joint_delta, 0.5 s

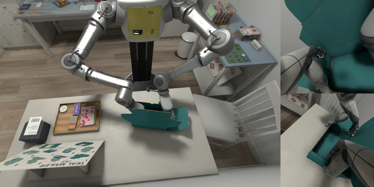R joints 63 45 -72 102 76 -61 -9, 614 -101 48, -5 -25 -97, 23 94 -25, 10, tips 16 32 133, 17 70 135, 7 47 76, -11 44 67. L joints 90 37 -118 112 33 -71 133, 645 80 64, 11 3 -99, -97 -23 -12, 104, tips 7 27 125, 25 -128 125, 7 -129 125, -11 -129 121. Torso joints 728. Base. Camera 963 -89 873, -51 3 -86, 8 100 -1

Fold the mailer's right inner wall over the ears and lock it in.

R497501501501498505499490t501517496i502484496m500500498r500500498 L498499501491520518486500t499496502i500504502m500500500r500506504 B500500500
